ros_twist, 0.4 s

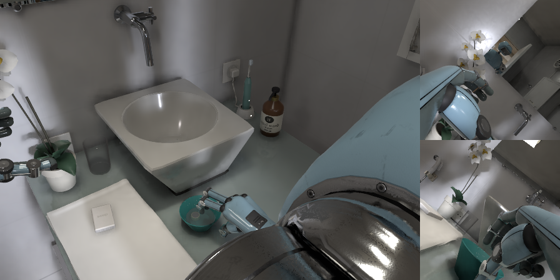R 458 -105 66, 55 8 -83, 81 21 55, 60, tips 16 51 128, 26 127 127, 7 127 127, -9 63 72, -20 61 63. L 483 238 435, 20 -98 -6, -97 -19 -13, 108, tips 16 -23 126, 25 -155 127, 7 -155 127, -11 -156 122, -28 -156 103. Camera -19 269 753, 65 -48 -59, -58 -81 2

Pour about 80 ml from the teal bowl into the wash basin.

right_twist: {linear: {x: -0.046, y: -0.006, z: 0.137}, angular: {x: -0.01, y: 0.01, z: 0.02}}
right_gripper: {position: 0.060}
right_thumb: {thumb_x: 0.000, thumb_y: 0.000, thumb_z: 0.000}
right_index: {index_x: 0.000, index_y: 0.000, index_z: 0.000}
right_middle: {middle_x: 0.000, middle_y: 0.000, middle_z: 0.000}
right_ring: {ring_x: 0.000, ring_y: 0.000, ring_z: 0.000}
right_little: {little_x: 0.000, little_y: 0.000, little_z: 0.000}
left_twist: {linear: {x: 0.000, y: 0.000, z: 0.000}, angular: {x: 0.00, y: 0.00, z: 0.00}}
left_gripper: {position: 0.108}
left_thumb: {thumb_x: 0.000, thumb_y: 0.000, thumb_z: 0.000}
left_index: {index_x: 0.000, index_y: 0.000, index_z: 0.000}
left_middle: {middle_x: 0.000, middle_y: 0.000, middle_z: 0.000}
left_ring: {ring_x: 0.000, ring_y: 0.000, ring_z: 0.000}
left_little: {little_x: 0.000, little_y: 0.000, little_z: 0.000}
